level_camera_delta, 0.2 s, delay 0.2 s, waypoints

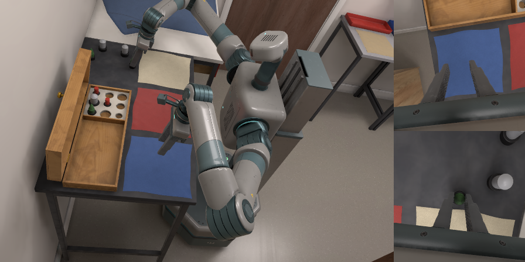R -70 1021 1210, -24 97 0, -2 0 100, 23. L 87 875 641, -24 97 -1, -2 0 100, 44. Base. Camera 1054, 18 76 63, 97 -23 0

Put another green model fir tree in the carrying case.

R495457483500499500497 L500500500500500500500 B500500500
